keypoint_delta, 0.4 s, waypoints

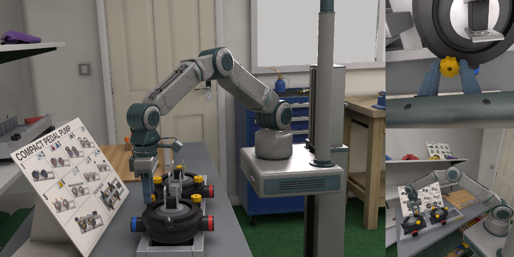R -139 423 1040, 0 100 0, -6 0 -100, 28. Base. Camera 1399, -1 22 98, 100 4 0

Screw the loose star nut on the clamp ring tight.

R501500500514500463486501537 B500500500
